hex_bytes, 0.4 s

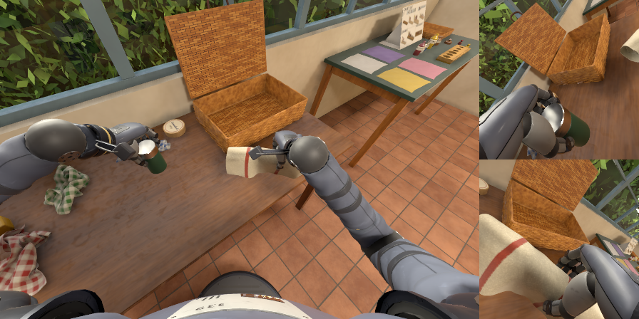R 122 452 368, 1 98 18, 0 -18 98, 53, tips 16 8 124, 21 76 126, 4 75 126, -13 72 121, -28 69 109. L -258 401 338, 4 99 14, -25 14 -96, 48, tips 16 -14 125, 21 -76 125, 4 -76 125, -13 -70 122, -27 -72 109. Base. Head 0 52. Camera 664, 0 79 62, 100 0 0

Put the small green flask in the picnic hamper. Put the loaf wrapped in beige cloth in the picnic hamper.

80080080080080080099B800800800800800800800800800800800800800800800800800800800800800A827EC7F87F8800800800800800800800800800800800800800800776800800
